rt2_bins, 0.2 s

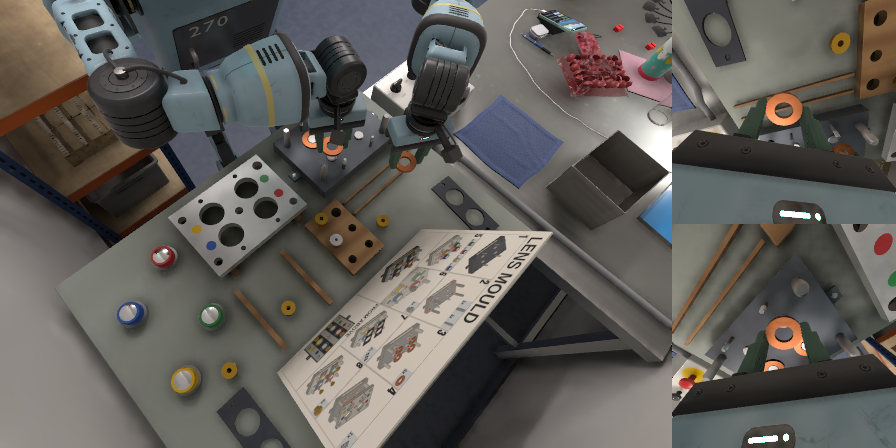R 479 35 82, 0 0 -100, -35 -94 0, 45. L 605 135 101, 0 1 -100, -34 -94 0, 47. Base. Camera 837 -252 712, -29 27 -92, 57 82 6

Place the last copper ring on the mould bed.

0 128 129 115 128 128 128 166 128 128 128 128 128 128 168 128 128 128
